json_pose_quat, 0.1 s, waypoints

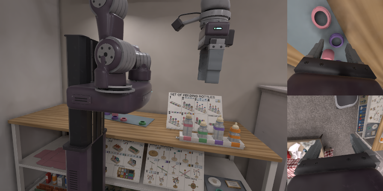R 329 -247 440, 0 0 -100, 0 100 0, 94. L -211 569 64, 0 0 -100, -82 -58 0, 70. Base. Camera 239 -675 455, -17 97 -17, 98 18 5
{"right": {"position": [0.329, -0.247, 0.440], "rotation": [0.000, 0.000, -1.000, 0.000], "gripper": 0.094}, "left": {"position": [-0.211, 0.569, 0.064], "rotation": [0.001, 0.888, -0.460, 0.001], "gripper": 0.070}, "base": [0.000, 0.000, 0.000]}

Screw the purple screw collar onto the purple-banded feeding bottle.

{"right": {"position": [0.328, -0.246, 0.440]}, "left": {"position": [-0.219, 0.571, 0.038], "rotation": [0.001, 0.888, -0.460, -0.001]}}
